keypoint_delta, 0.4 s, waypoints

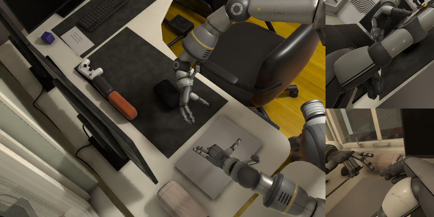R -56 1098 622, 61 56 -56, -61 -12 -78, 81, tips 13 -10 103, 18 87 105, 4 90 105, -11 90 102, -24 88 85. L -22 1147 472, -35 86 36, 60 50 -62, 0, tips 104 -16 34, 16 -26 80, 4 -29 81, -14 -91 103, -35 -102 73. Camera 1252, -16 85 51, 98 18 0

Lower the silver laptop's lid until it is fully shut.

R502502501500499499500500499t500499500i500501500m500500500r500500500l500500500 L500503500500501500500501500t500500500i501501500m500500500r500500500l500500500
